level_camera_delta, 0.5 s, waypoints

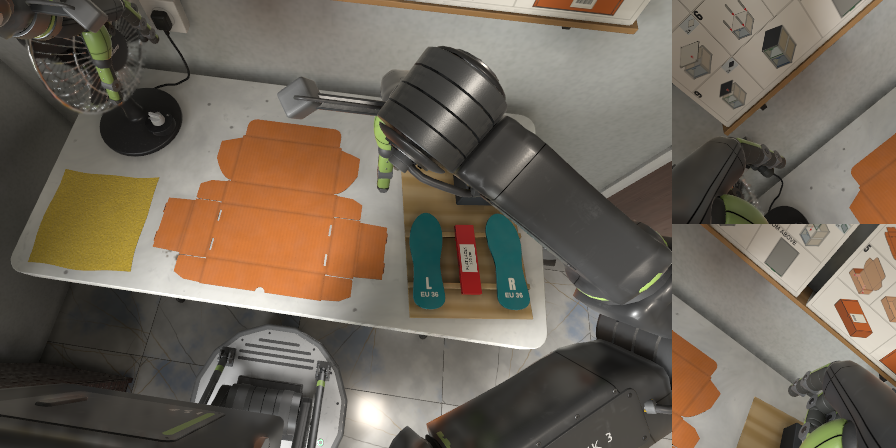R 71 395 260, 0 100 0, 14 0 99, 72, tips 15 -12 123, 15 105 124, 6 44 75, -10 40 66, -22 39 60. L -298 420 409, 0 100 0, -21 1 -98, 96, tips 15 12 123, 24 -105 124, 6 -106 125, -10 -40 66, -21 -39 60. Base. Camera 809, 1 94 35, 100 -1 0

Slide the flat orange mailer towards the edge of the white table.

R500500500500500500499t500500500i500500500m500500500r500500500l500500500 L518609504500511495500t500500500i499500500m500500500r500500500l500500500 B500500500
